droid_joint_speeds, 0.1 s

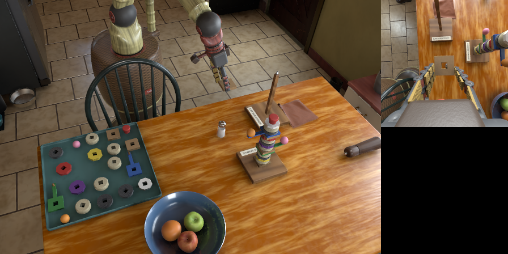R joints 1 16 20 81 18 60 -81, 675 68 300, 8 27 -96, 95 -33 -1, 55. Torso joints 163. Base. Camera 1381 -678 1130, -53 43 -73, 63 78 1

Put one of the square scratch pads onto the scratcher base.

[-0.34, 0.18, -0.12, -0.27, -0.06, 0.10, 0.41, 0.65, 0.000, 0.000, 0.000, 0.00]
